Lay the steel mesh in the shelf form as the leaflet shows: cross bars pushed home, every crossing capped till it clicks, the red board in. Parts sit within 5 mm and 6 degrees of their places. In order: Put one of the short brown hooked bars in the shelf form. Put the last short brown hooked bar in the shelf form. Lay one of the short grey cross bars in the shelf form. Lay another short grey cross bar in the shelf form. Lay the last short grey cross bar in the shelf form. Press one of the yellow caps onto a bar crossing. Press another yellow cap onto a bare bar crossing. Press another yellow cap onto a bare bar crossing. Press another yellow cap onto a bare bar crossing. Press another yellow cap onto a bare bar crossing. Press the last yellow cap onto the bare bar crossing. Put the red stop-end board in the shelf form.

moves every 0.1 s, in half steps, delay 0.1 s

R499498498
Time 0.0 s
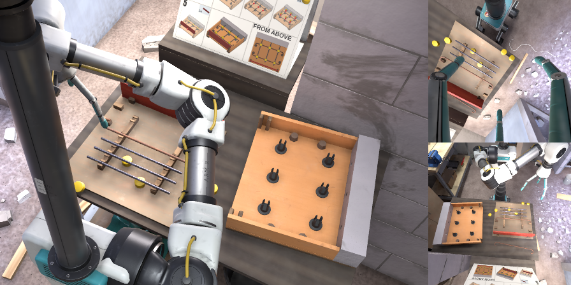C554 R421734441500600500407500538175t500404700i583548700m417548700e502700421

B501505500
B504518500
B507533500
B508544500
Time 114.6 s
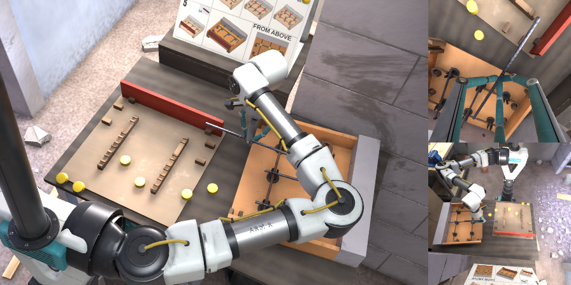C554 R547773453499600500535500594000t500491699i505502699m495502699e568709364

R650496524501494497500t500505499
R650498524
R636512520501496497500
R616534518501496497500
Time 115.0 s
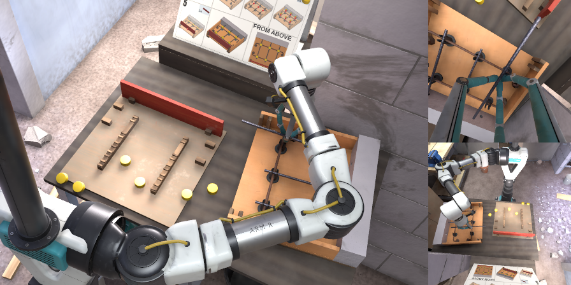C554 R573774457499600500532501595000t500491699i505502699m495502699e568710366

R582550511
R547554504
R520542502
hold
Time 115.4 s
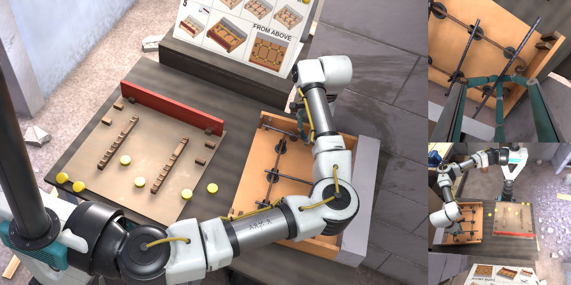C554 R584783459499600500531501595000t500491699i505502699m495502699e567713368

hold
hold
hold
R496506498500500496500
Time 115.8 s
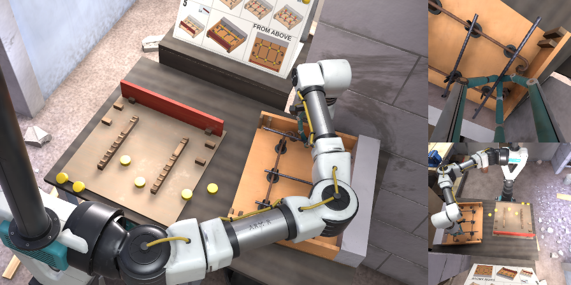C554 R584784459500600500531500595000t500491699i505502699m495502699e567714368

R495514499499498494500e499502503
R493526497497498490500e499504505
R495534499497498490500
R495536499498498492500
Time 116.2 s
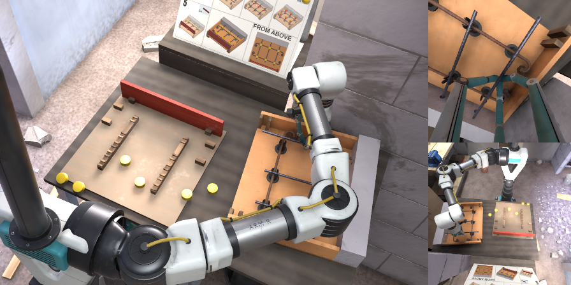C554 R584788459504600498530500595000t500491699i505502699m495502699e567714368

R496536498
R497526499
R499516498
R504508495
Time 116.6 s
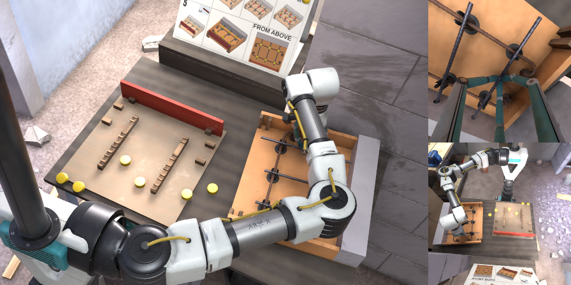C554 R584794459506600498529500596000t500491699i505502699m495502699e567717369

R512502493
R526498489
R534496486
R536496485
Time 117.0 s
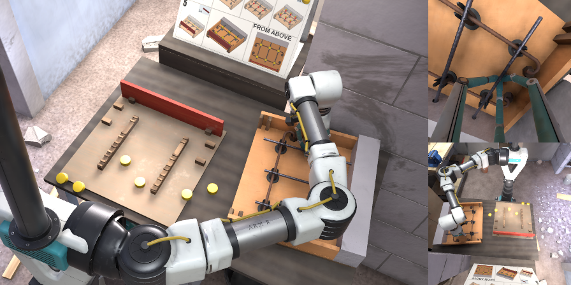C554 R588795458506600498529500596000t500492699i505502699m495502699e567717368

R532498487
R523498491
R515498493
R507498496
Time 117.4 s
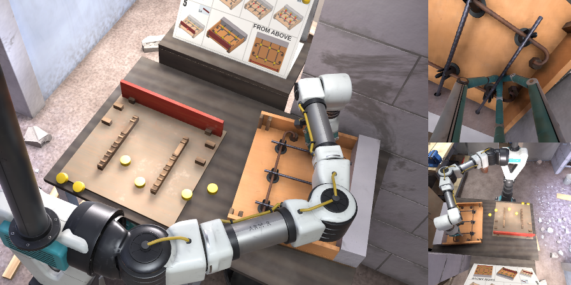C554 R593795456506600498529500596000t500492699i505502699m495502699e568717367

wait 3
Rt500503499i495498498m505498498
R496494498t500498499i501502499m499501499
Rt500493500i508505500m492505500
R497488499t500491501i510506501m490506501
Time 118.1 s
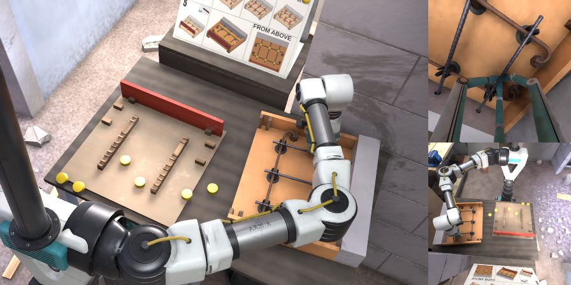C554 R594795456506600498529500596002t500491698i506503698m494503698e568717367

R496472498i508505501m492505501
R491452496
R471428492t500494500i506504500m494504500e502472487
R449412482t500489500i510506500m490506500
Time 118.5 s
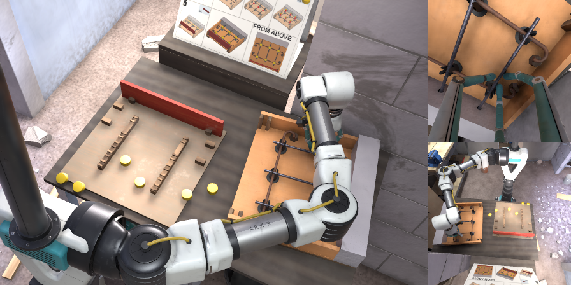C554 R593790456506600498529500596022t500482700i515509699m485509699e568715366

R415420472501500502500t500489500i509505500m491506500
R388444463t500494500m494503500
R367470454500502504500i502501500m498501500
R357484453
